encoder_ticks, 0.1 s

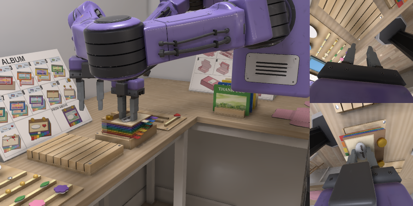R joints 105 13 53 92 -54 -68 3, 480 -30 54, 0 0 -100, 99 -10 0, 32. L joints 75 54 104 111 -58 -117 -147, 471 204 152, 0 0 -100, -89 -46 0, 36. Torso joints 810. Base. Camera -8 974 400, 35 -90 -26, -93 -37 1
3247,2193,2653,3091,1428,1279,2087,32,2904,2660,3234,3312,1387,716,373,36,810,0,0,2048

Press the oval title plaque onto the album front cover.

3247,2192,2652,3091,1427,1281,2087,47,2905,2659,3234,3311,1388,715,373,36,810,0,0,2048
